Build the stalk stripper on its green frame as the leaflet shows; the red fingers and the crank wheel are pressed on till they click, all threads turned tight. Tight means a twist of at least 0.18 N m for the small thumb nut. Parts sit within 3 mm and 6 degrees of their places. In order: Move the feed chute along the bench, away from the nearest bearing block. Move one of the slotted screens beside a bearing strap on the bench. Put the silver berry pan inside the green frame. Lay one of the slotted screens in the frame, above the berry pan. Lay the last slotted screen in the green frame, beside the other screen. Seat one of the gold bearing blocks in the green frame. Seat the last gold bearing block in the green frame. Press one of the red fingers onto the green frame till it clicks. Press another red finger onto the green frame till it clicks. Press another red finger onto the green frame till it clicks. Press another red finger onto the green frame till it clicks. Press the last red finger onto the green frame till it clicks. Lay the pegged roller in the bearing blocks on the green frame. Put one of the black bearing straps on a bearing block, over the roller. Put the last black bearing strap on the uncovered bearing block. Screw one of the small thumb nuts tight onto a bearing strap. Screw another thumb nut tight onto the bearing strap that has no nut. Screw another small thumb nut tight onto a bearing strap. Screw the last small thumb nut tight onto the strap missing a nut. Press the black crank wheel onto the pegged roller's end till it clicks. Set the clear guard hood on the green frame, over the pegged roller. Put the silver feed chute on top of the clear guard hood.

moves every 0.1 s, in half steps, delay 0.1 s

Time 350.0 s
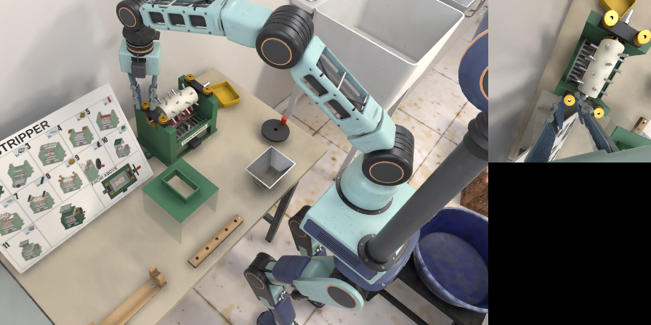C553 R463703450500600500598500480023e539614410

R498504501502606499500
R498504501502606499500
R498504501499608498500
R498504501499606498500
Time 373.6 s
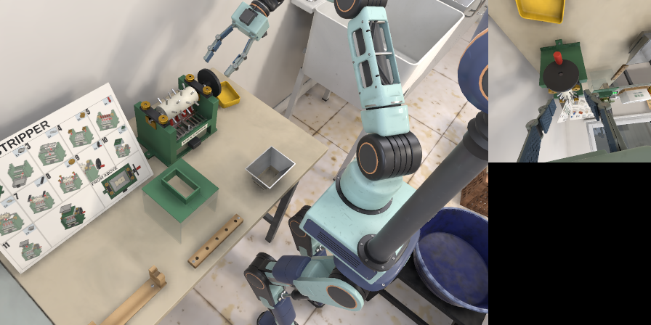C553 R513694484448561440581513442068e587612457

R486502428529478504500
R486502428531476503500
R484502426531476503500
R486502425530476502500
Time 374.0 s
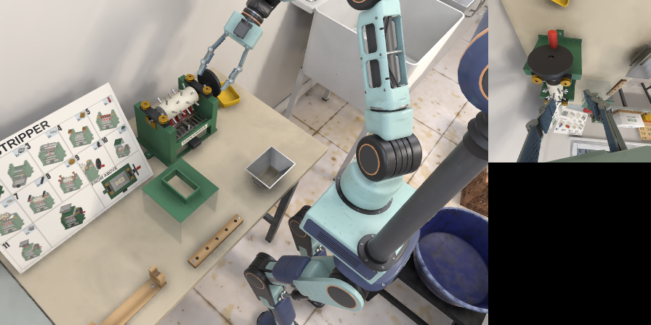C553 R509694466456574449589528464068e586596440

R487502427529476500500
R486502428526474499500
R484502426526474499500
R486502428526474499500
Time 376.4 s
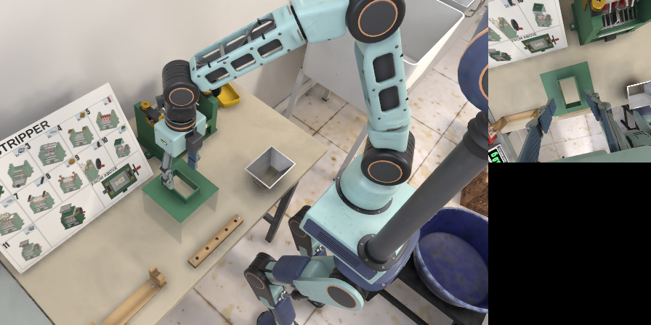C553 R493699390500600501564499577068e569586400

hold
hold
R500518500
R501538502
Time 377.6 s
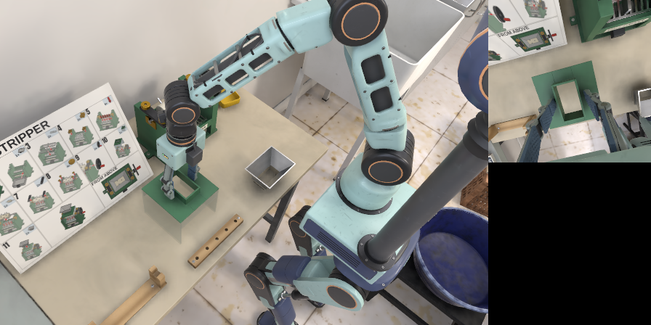C553 R493711390500600501564499577068e563589401

R500502500
R500502500500500500460
R500500500500500500460
R500500500500500500460
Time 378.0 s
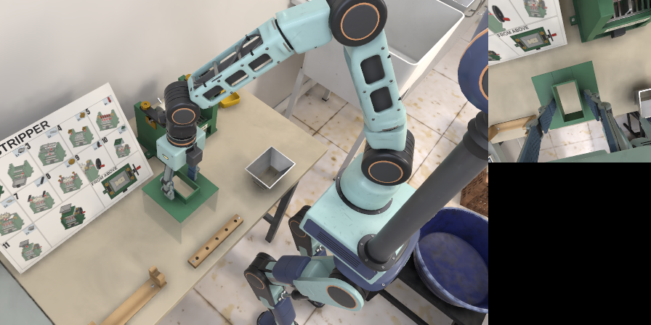C553 R493712390500600501564499577065e563589401

R500500500500500500460
R500500500500500500460
R500500500500500500490
R500500500500500500490
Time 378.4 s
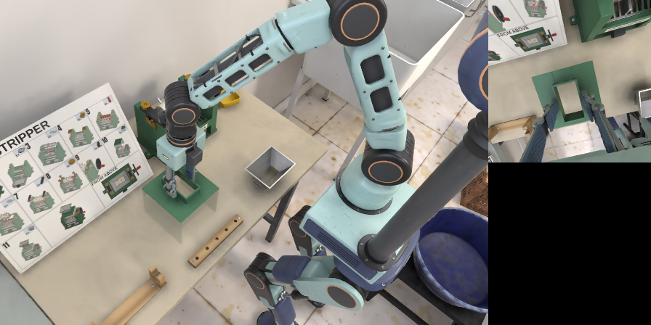C553 R493712390500600501564500577051e563589401

R500500500500500500490
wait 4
R498472501
R497442502500498500500
R493414507500494500500
R488400515500490500500
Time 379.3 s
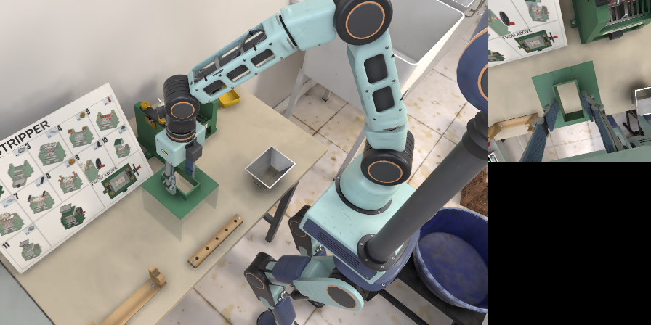C553 R493706390500600501564500577051e566588400

R479396526500482500500
R472398533500476500500
R466404539500474500500
R462408544500470500500
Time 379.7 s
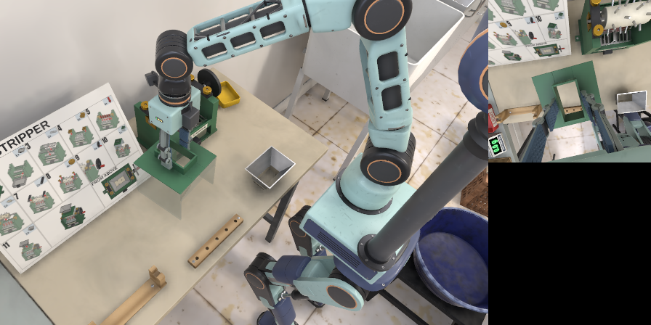C553 R488681396500600501551499586051e571585401

R462410547501468502500
R463412549501468502500
R467412548501468502500
R470414552500466500500
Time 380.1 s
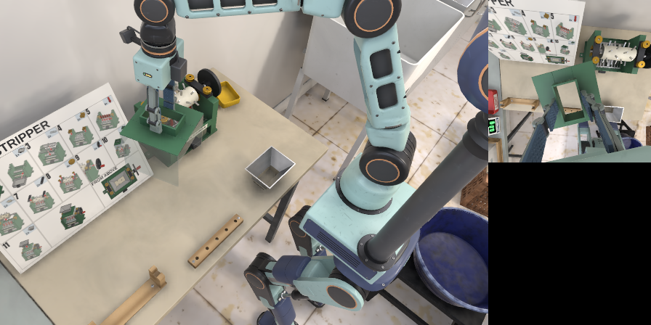C553 R481664406500600501532499595051e568587404

R476434554500466500500
R480458557499464503500
R484474559501462502500
R487480559501462502500
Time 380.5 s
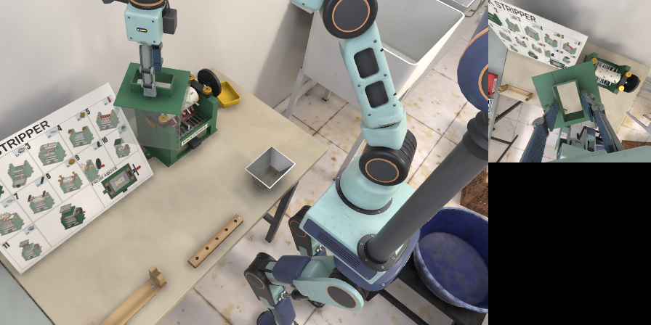C553 R475649417500600500505500600051e562592409

R490486560500464500500
R497490560500464500500
R503496558501462502500
R509498561501462502500
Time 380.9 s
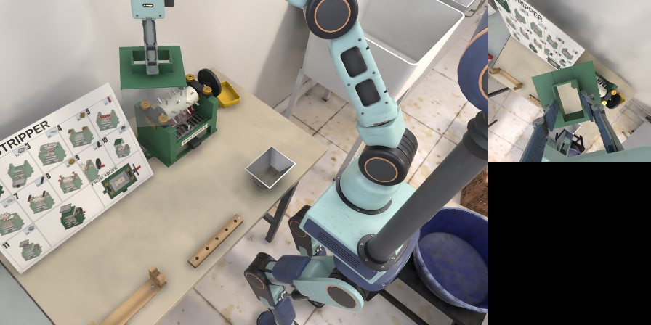C553 R473646432501600500473500596051e557598416

R512498562500462500500
R515502562500464500500
R523504564501464502500
R531508564503464501500
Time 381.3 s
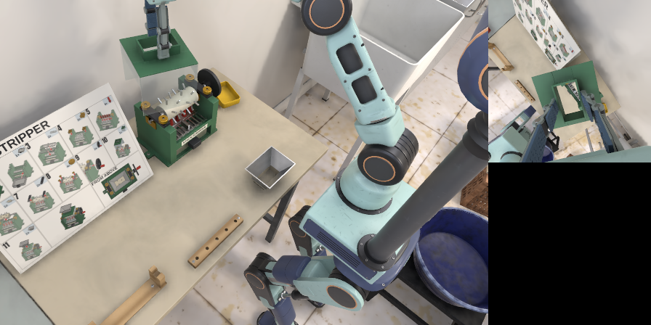C553 R476646444500600500450500587051e557600421

R531520561502464499500e526500535
R529538558500466500500e530500538
R522556543500476500500
R514562522500488500500
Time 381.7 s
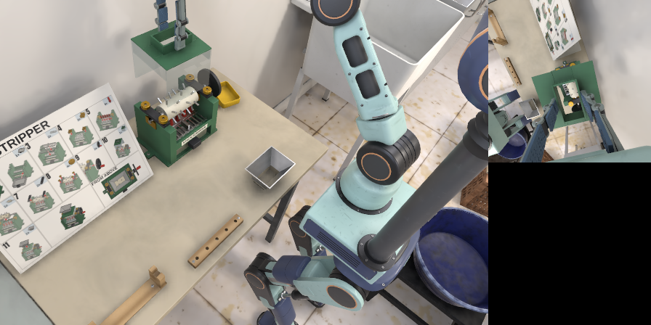C553 R482652457500600501428500569051e563599428

R503552505
R501534502
R502520499500500500500
R502510499
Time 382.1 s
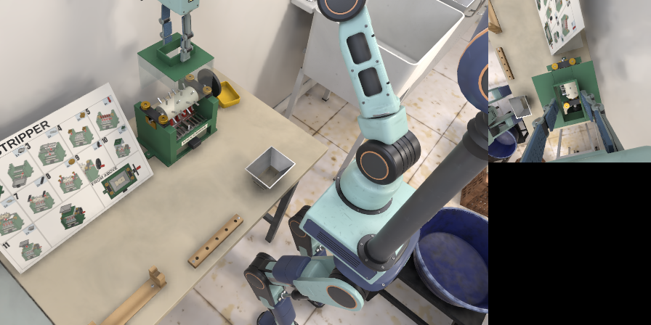C553 R484663460500600501424500565051e566599430

R500504500
R500502500
hold
hold
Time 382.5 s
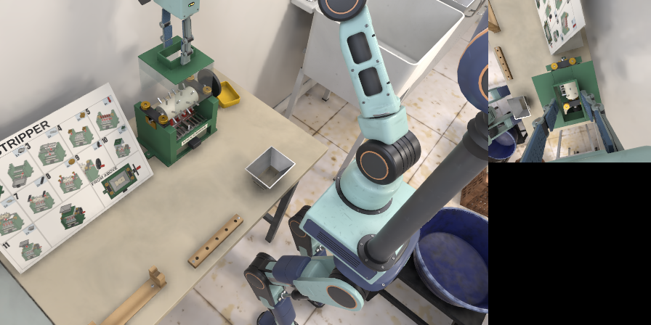C553 R484665460500600501424500565051e566599431

hold
R502500499
R503506501
R503522501
R502540499
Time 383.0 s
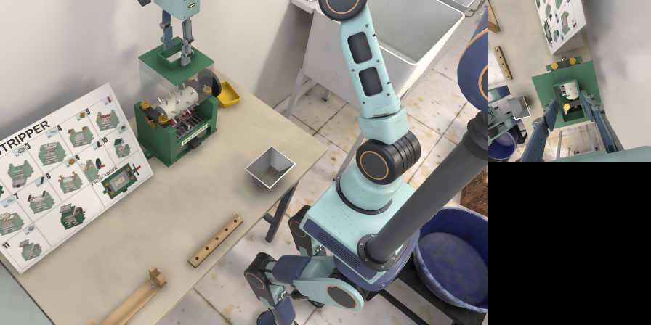C553 R484666460500600501424500565051e567599431

R502556499
R500562500
R501556502
R500544500
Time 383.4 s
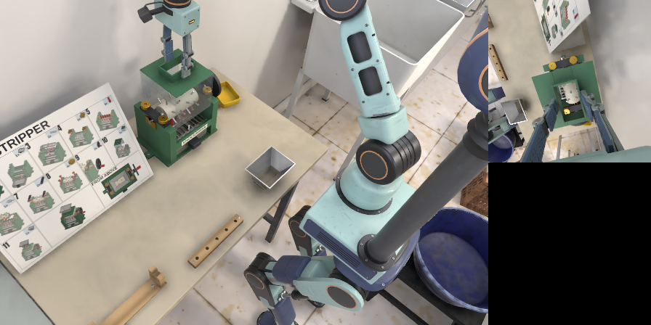C553 R484678460500600501424500565051e567599432

R502530499
R502520499
R500512500
R500508500
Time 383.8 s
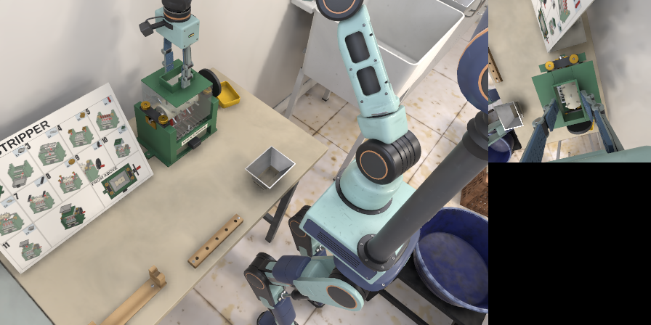C553 R485686460500600501424500565051e567601433

hold
R500500500
hold
hold
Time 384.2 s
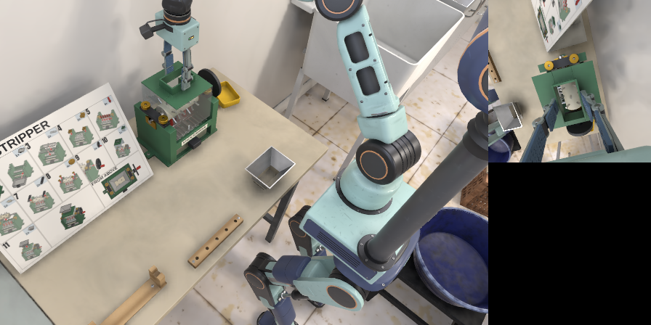C553 R484687460500600501424500565051e566601434

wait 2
R500502500
R500508500
R500510500
R502510499
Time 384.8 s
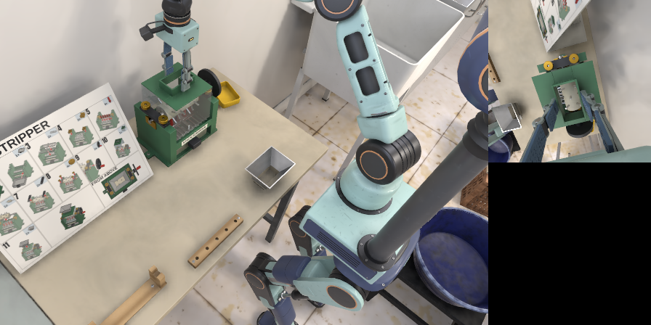C553 R484689460500600501424500565051e566601434

R501510497
R500510500
R500508500
R500508500
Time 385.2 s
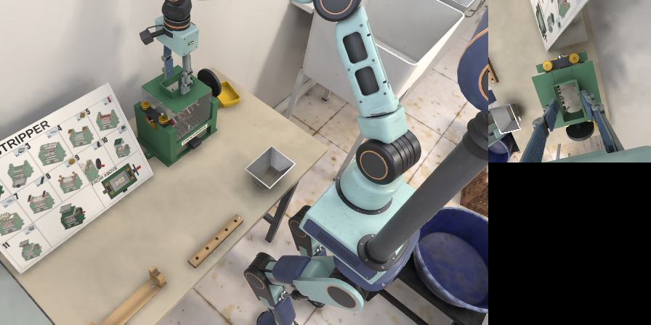C553 R484691460500600501424500565051e566602434

R500510500
R500510500
R502510499
R502510499
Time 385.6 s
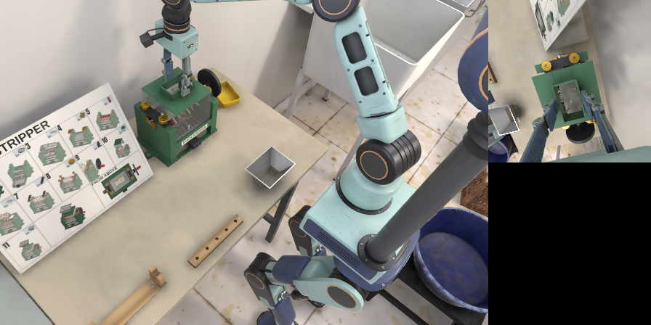C553 R484693460500600501424500565051e565602435

R500498500
hold
hold
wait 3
R500500500500500500510
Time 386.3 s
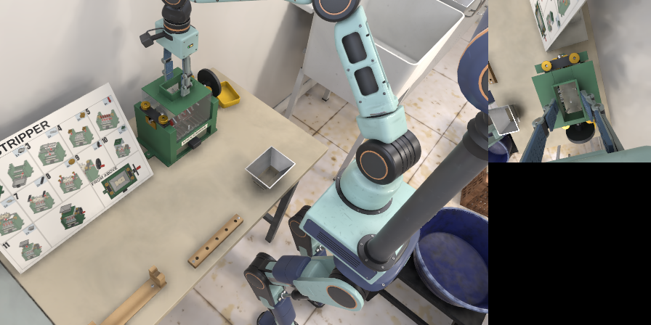C553 R484693460500600501424500565051e566602434

R502500499500500500509
hold
hold
R500490500
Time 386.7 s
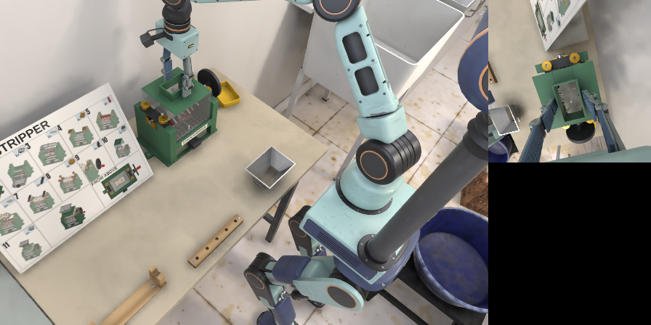C553 R484693460500600501424500565060e566602434

R500466500
R508440497500500500540
R522420490500500500540
R546422479500500500540
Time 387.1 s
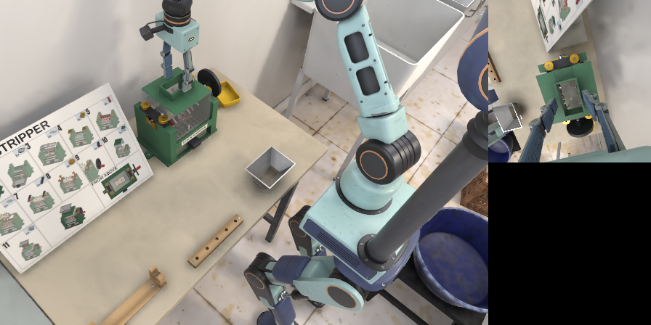C553 R485686460500600501424500565061e567600433

R573452466500498500540
R590488459500500500531
R595510458499500498500
R592524458
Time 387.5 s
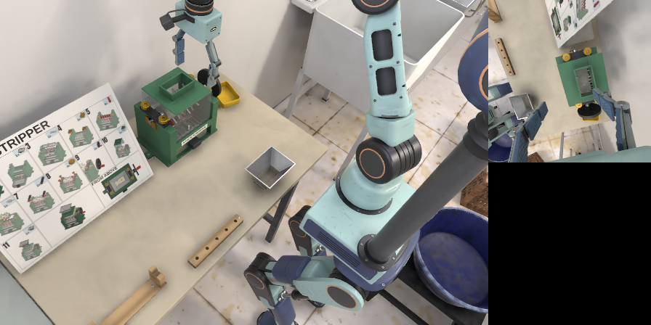C553 R500675453499600501424499565111e581588424

R590540459
R584552461
R581562463
R578566465
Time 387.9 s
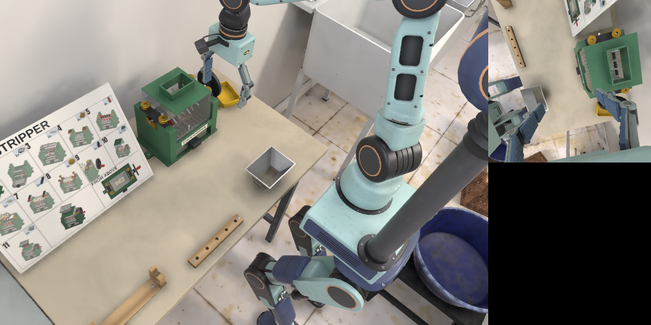C553 R519684444499600501424499565114e593580411

R576568466
R574568467
R572572467
R565572471
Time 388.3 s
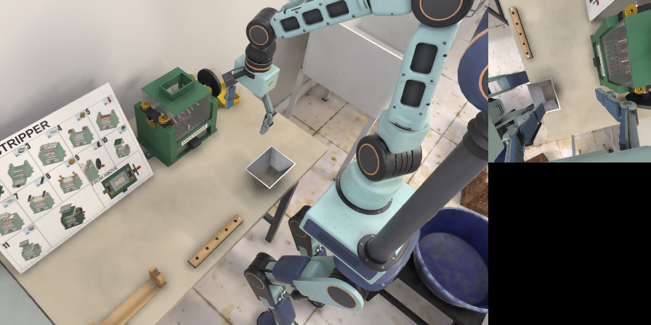C553 R538701436500600500424500565114e599577401

R552570477
R537560483
R519544489
R507530496
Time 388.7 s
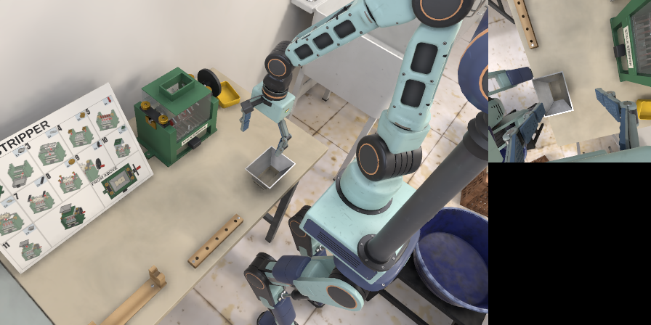C553 R547714431500600500424500565114e598578404

R502520499
R500512500
R500506500
hold
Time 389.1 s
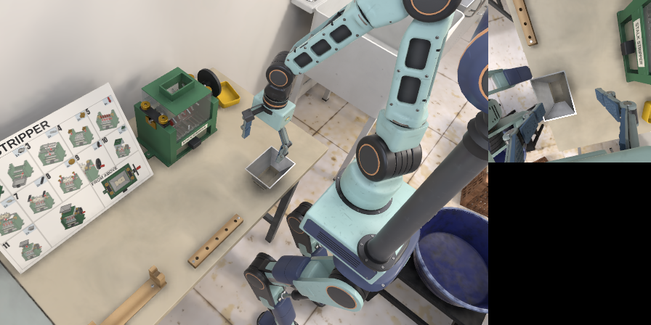C553 R548719430500600500424500565114e596579408

hold
R500500500
B493500500
B480501500
B470501500
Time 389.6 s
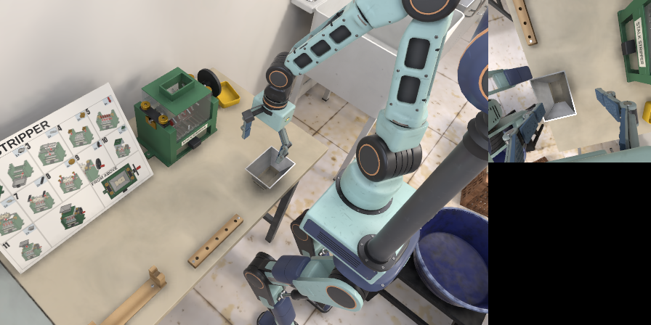C553 R549719430500600500424500565114e597579408

B471501500
B484501500
hold
hold
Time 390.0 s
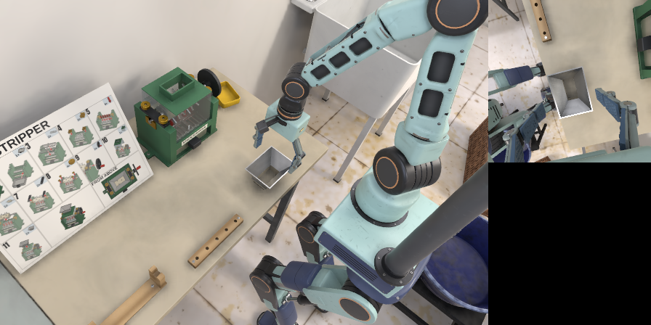C553 R557719422500600500424500565114e605579400

hold
hold
hold
hold
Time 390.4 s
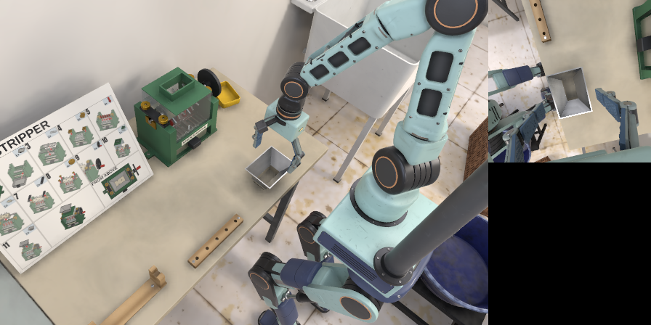C553 R557719423500600500424500565114e604579401

R498500501
hold
hold
R501500502500502500500
hold
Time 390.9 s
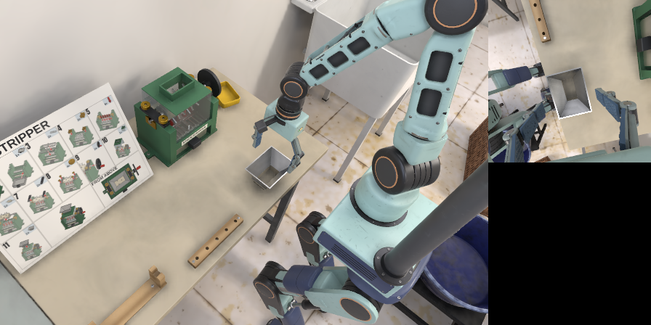C553 R556719423500600500424500565114e604579401

R500500500
hold
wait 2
R500520500
R502540499
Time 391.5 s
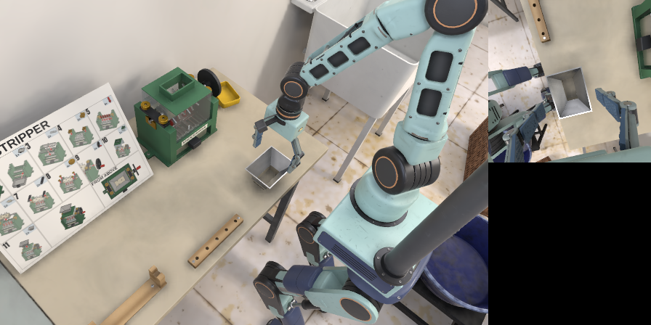C553 R556719423500600500424500565114e603579402

R499550498
R499546498
R502534499
R502522499
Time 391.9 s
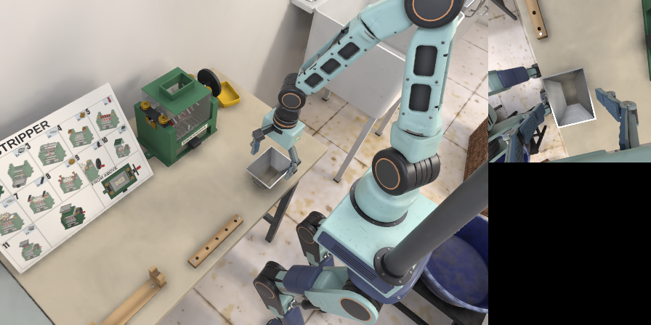C553 R556729423500600500424500565114e597583410

R500514500
R498510501
R500506500
R500504500
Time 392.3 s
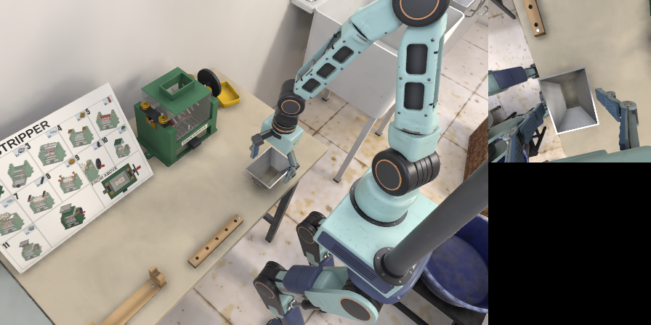C553 R556732423500600500424500565114e595584412

hold
hold
R500500500500500500460
R500500500500500500460
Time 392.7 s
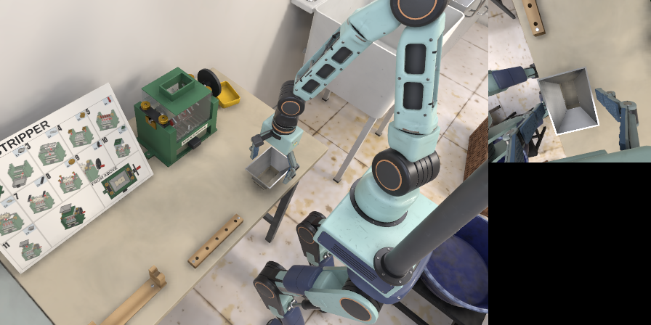C553 R556733423500600500424500565114e595585412

R500500500500500500460
R500500500500500500460
R500500500500500500460
R500500500500500500490
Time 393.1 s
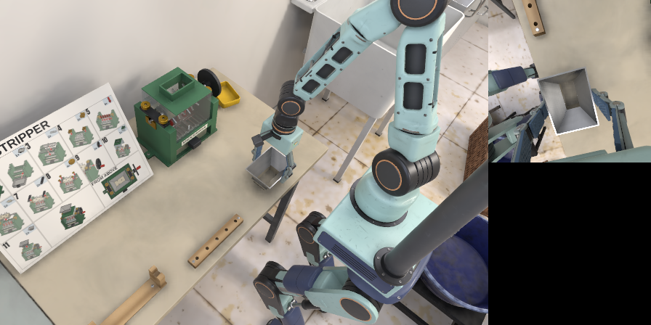C553 R556733423500600500424500565094e595585412

R500500500500500500490
R500500500500500500490
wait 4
R500476500
R498446501
R492422506
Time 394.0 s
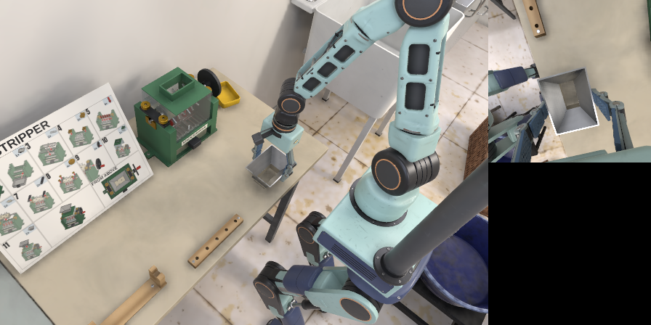C553 R556729423500600500424500565094e596584411

R479410512
R463408517
R452412522
R442418529
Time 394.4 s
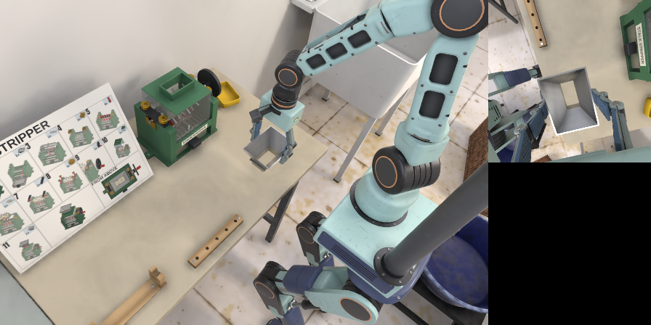C553 R551710426500600500424500565094e606578398

R437426532
R432428536
R432428536
R432428536
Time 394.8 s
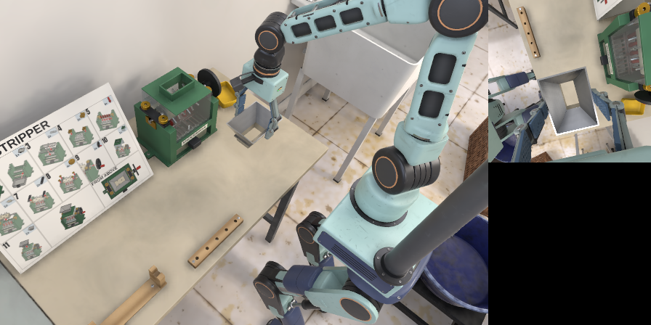C553 R537693433501600500424500565094e605578399

R434430534
R434430534
R432430536
R432432536
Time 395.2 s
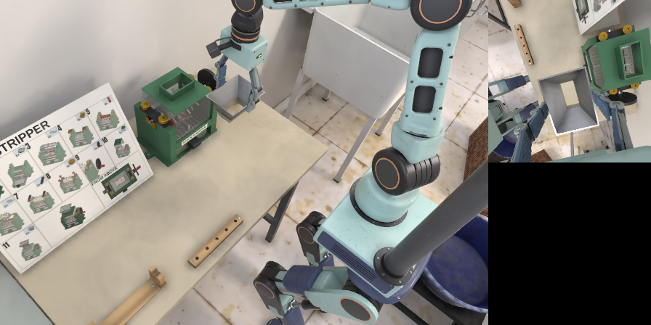C553 R522678441501600500424500565094e600581406

R431432534
R430434535
R426440537
R417454541501498502500
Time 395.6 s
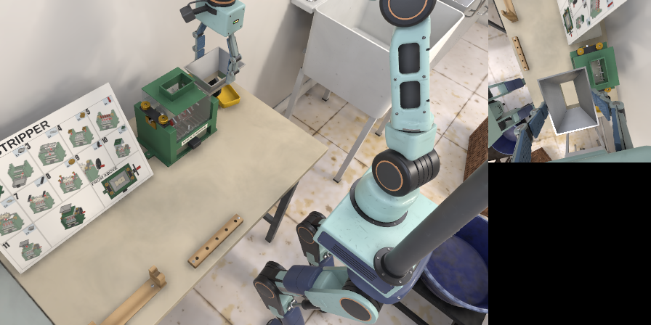C553 R505661449501600500424500565094e586590417

R412472544
R416502544
R425528538
R449548524
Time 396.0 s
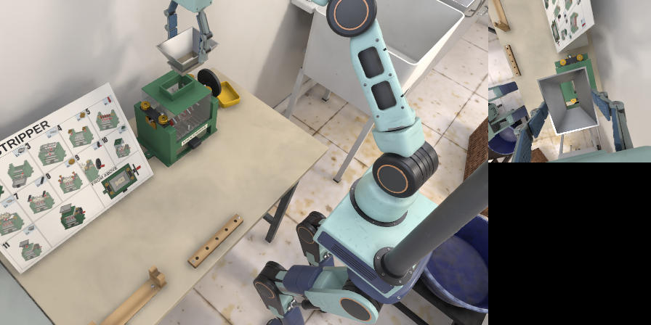C553 R489659458501600500424501565094e571602423

R474556512
R493544504
R499530503
R500518500
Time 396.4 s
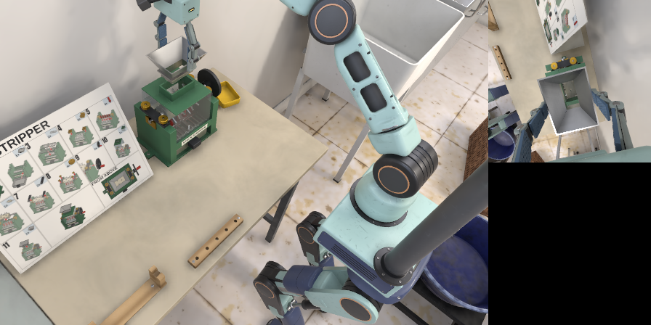C553 R484669460500600501424500565094e564609426

R501512497
R500506500
R500504500
hold
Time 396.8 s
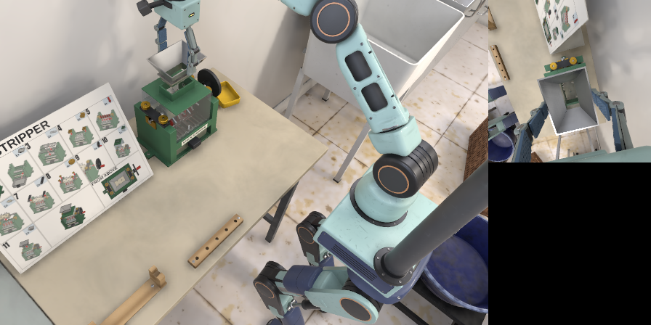C553 R484672460500600501424499565094e565609426

hold
hold
R500502500
R502506499
R502510499
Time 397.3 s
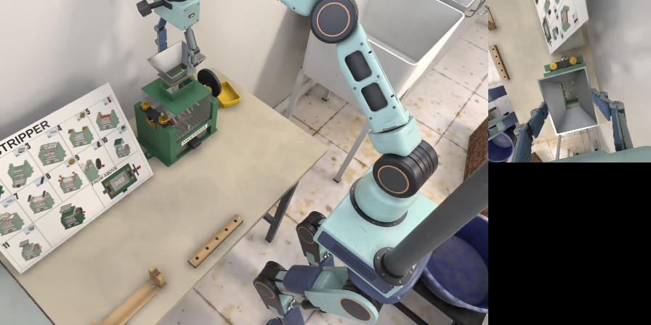C553 R484672460500600501424500565094e565609426

R500510500
R500510500
R500510500
R502510499
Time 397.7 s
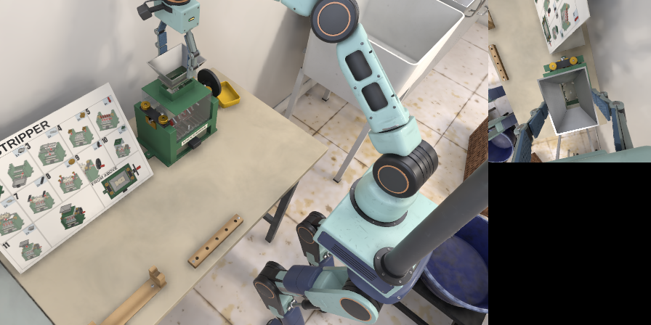C553 R484675460500600501424500565094e565609426

R502510499
R500510500
R500510500
R500512500
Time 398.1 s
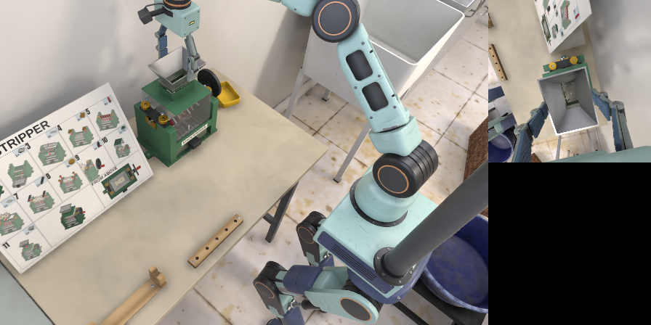C553 R484677460500600501424499565094e566608427

R500510500
R500510500
R500510500
R500510500
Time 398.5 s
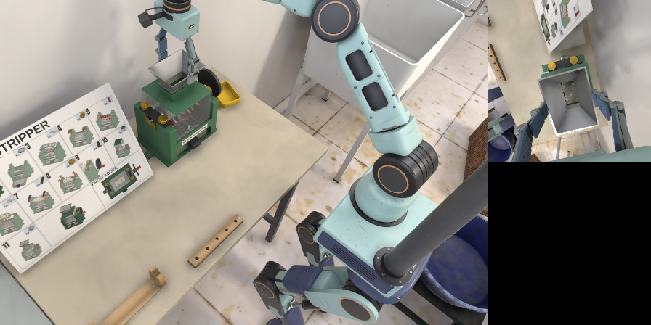C553 R484679460500600501424500565094e566609427

R500510500
R500510500e503504508
R500510500
R500500500
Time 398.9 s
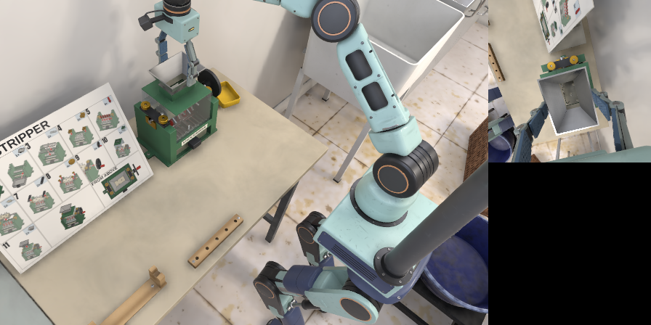C553 R484681460500600501424499565094e566609428

hold
hold
hold
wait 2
R500500500500500500512
